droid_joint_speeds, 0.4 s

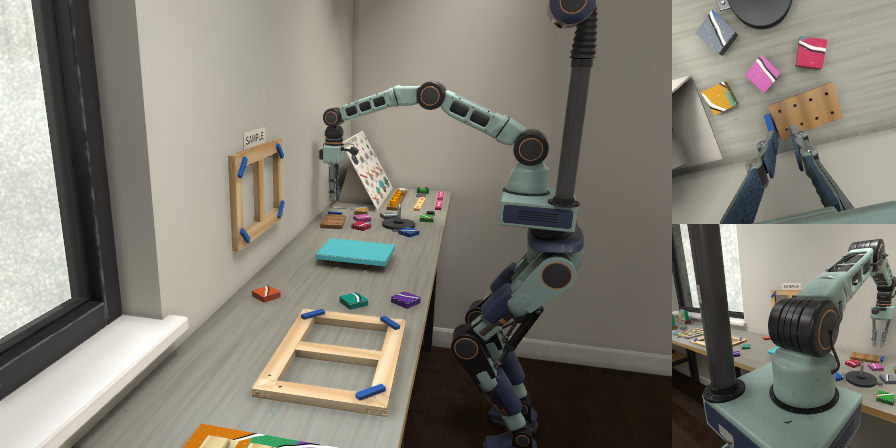R joints -1 60 1 50 -1 71 -6, 697 18 897, -1 1 -100, -13 99 1, 23. Torso joints 333. Base. Camera 26 1874 1362, 32 -90 -28, -94 -34 1

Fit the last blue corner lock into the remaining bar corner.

[0.00, 0.00, 0.00, 0.00, 0.00, 0.00, 0.00, 0.83, 0.000, 0.013, -0.059, 0.000]
